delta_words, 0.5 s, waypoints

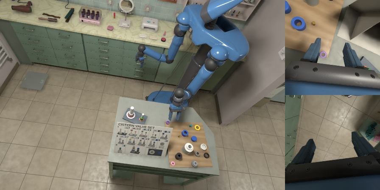R 172 1450 1373, 0 100 0, 50 0 -87, 94. L 442 1265 634, -2 82 -58, -98 -14 -17, 58. Base. Camera 2287, 12 83 55, 99 -15 0

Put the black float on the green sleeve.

R right 0 L right 74 down 12 near 94 tipaway 4 ccw 6 tipright 2 B500500500
